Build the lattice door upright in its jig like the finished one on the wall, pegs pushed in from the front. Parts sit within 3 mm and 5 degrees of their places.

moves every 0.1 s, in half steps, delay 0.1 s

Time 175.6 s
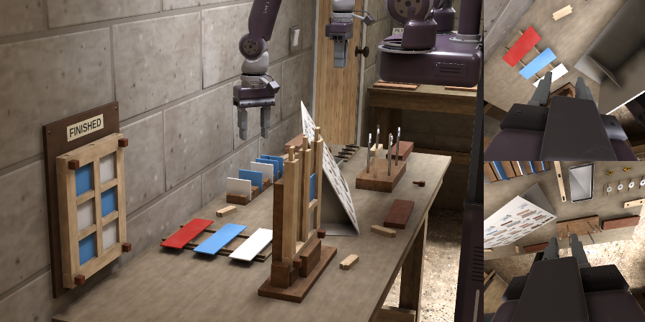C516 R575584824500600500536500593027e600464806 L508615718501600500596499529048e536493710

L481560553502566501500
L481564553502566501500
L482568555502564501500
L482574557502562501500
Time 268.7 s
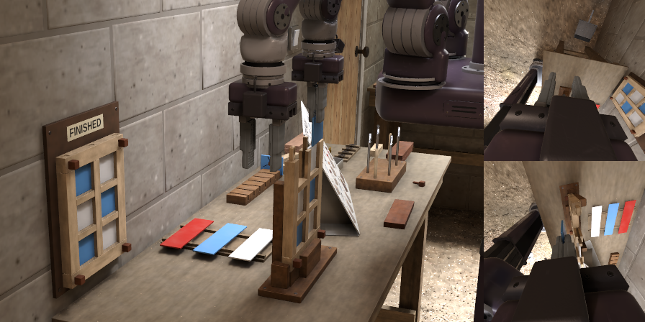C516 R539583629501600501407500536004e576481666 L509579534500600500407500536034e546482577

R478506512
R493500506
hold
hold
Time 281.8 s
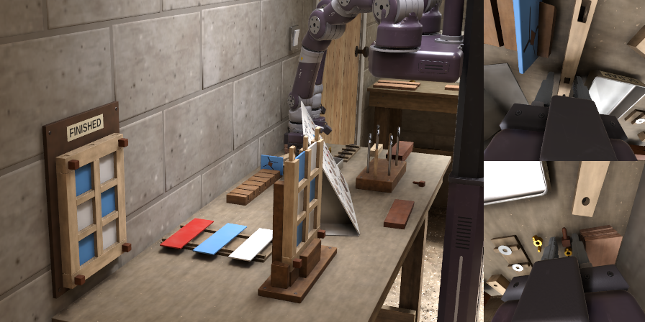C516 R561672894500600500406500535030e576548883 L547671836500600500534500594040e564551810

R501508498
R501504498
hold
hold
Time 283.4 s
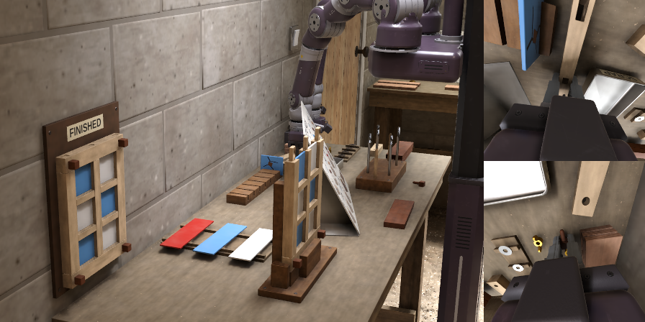C516 R561670895500600500407500536015e576548883 L547667836500600500534500594021e564549810

R517394485500538500500 L506378484
R522388482500550500500 L509366479
R525392479499556498500 L510368476498498499500
R525396479499558498500 L508368477
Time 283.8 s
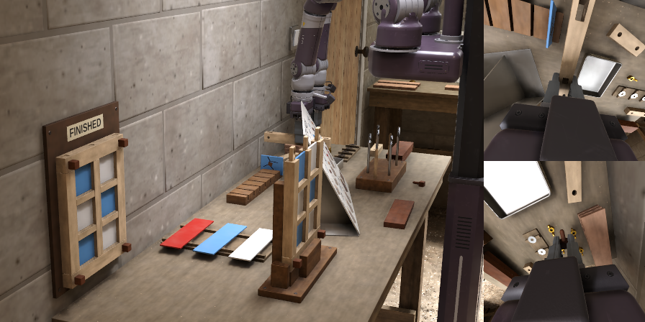C516 R564648892499600501421499561015e576526883 L549642833500600501534499594021e564524809

R525402479499560498500 L507366473499498498500
R525406479499562498500 L508370462499496498500
R525404479499564498500 L507374448498492499500
R525404479499562498500 L506386430498488499500
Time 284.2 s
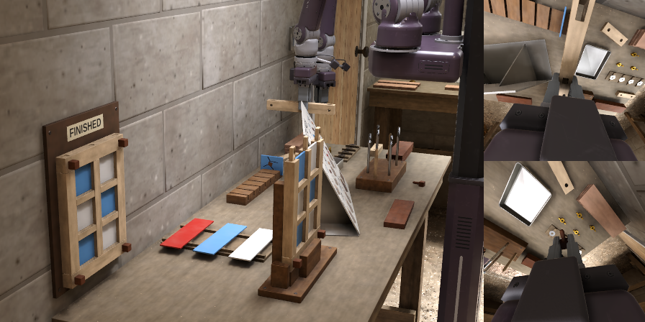C516 R569628888500600501455499589015e581505879 L550614826500600501531499595021e567498801

R525406479499562498500 L505400414498486501500
R527404476499562498500 L503416398498480501500
R527400476499560498500 L500430386498474499500
R527398476499556498500 L498448380498470499500
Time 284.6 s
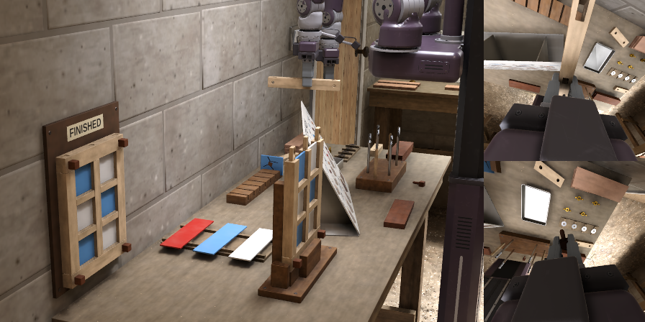C516 R575608883500600501499499600015e589486872 L550595808500600501519499598021e572478784

R527398478500552500500 L497460376498468501500
R525408479500542500500 L496470374498466501500
R522422482498530499500 L496476372498466499500
R514454490498516499500 L496484372496464499500
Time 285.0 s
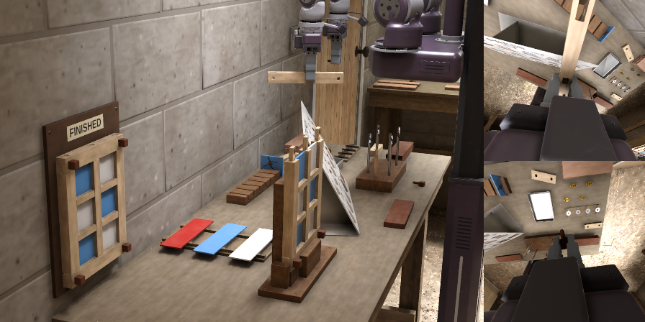C516 R580588879499600501532499595015e603469862 L549587782500600502495498600021e576469766

Re514490492 L496488372496462501500e502480441
L495488375496462501500
L495490375496462499500
L495490375496460499500
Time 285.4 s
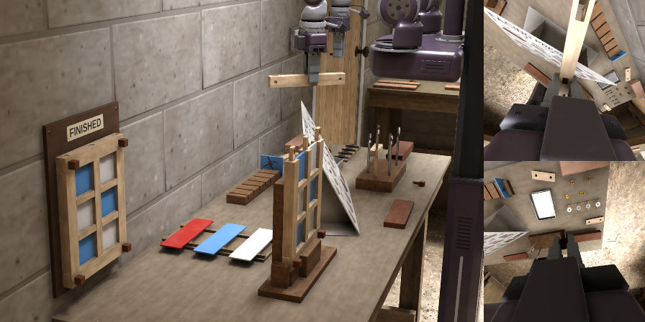C516 R581584878500600500537500593015e607466858 L548584756500600502469498595021e577465752

R501498498 L496490372496460501500
R501498498502500499500 L498490372498462501500
L495488371498464499500
R502498499 L495488371496466499500
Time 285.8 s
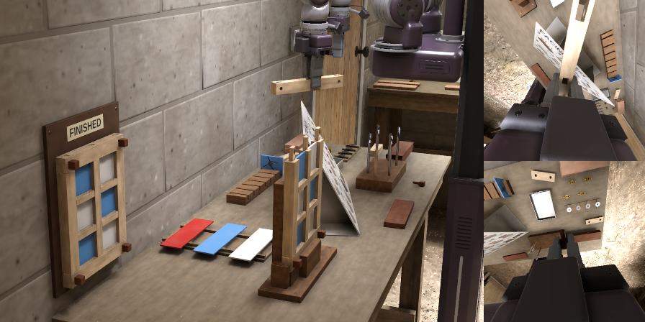C516 R581584878500600500537500593015e607466858 L546583729500600502443498582021e577464740

L495490371496468499500
L495490369496470499500
L495490371498470499500
L495490369498468499500
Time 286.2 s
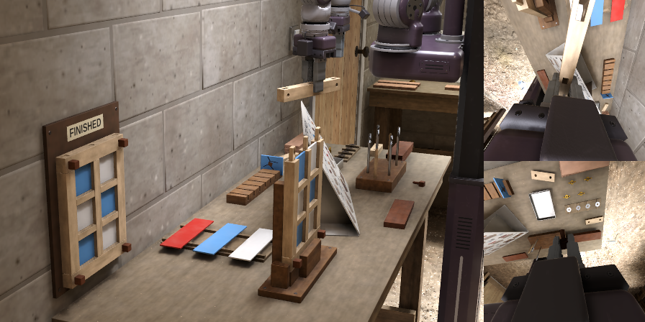C516 R581584878500600500537500593015e607466858 L544581702500600502426499567021e576466728

L497490368496470499500
L497492368496472501500
L496494366498474501500
L494496367498478501500
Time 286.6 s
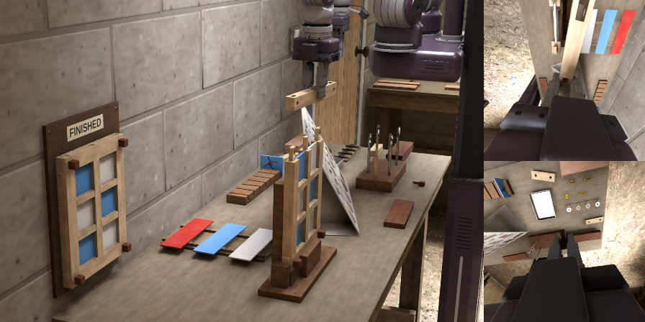C516 R581584878500600500537500593015e607466858 L543579675500600502413499550021e573471714

L496502372496480499500
L496514389496484501500
L497524416498488501500
L500534448
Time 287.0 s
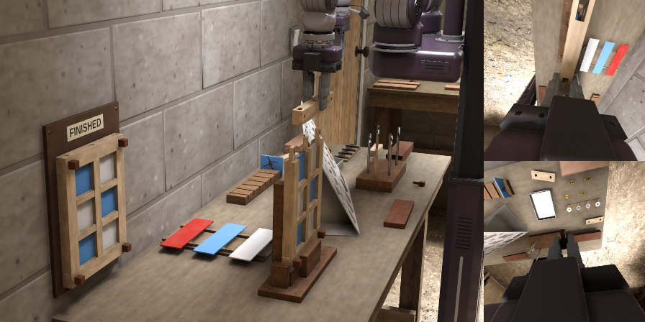C516 R581584878500600500537500593015e607466858 L541581650500600502408500538021e571482698

L503540481
L503526497
hold
hold
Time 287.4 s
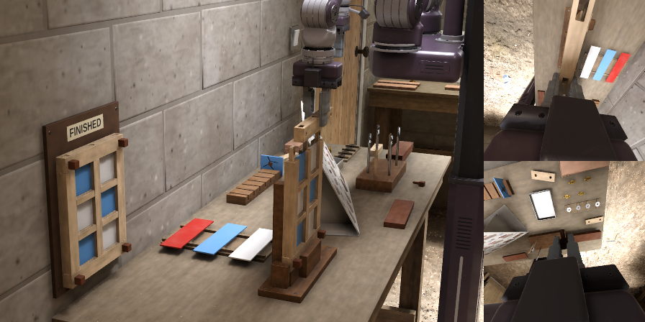C516 R581584878500600500537499593015e607466858 L541588645500600501407500537021e569489693

hold
hold
L501498502
R503500503 L501498504
